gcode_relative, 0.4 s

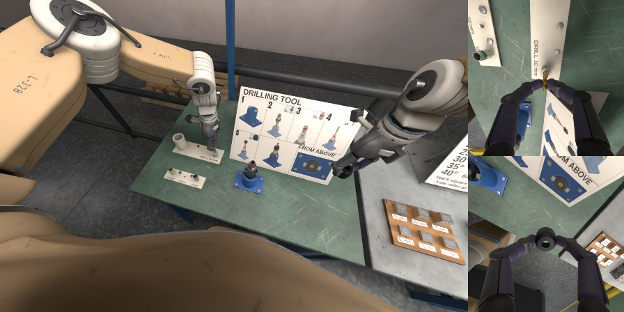R 332 -235 1085, 0 0 -100, 42 -91 0, 28, tips 0 -23 145, 0 22 146. L 447 172 940, 0 0 -100, 100 1 0, 4, tips 0 9 146, 0 -12 146. Base. Head 11 57. Camera 87 13 1451, 53 11 -84, 20 -98 0

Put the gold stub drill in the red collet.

T1 G91 G1 X0.0 Y0.0 Z0.0 A0.0 B0.0 C0.0 S12.6
T2 G91 G1 X-2.8 Y-5.5 Z46.4 A0.0 B0.0 C0.0 S0.0
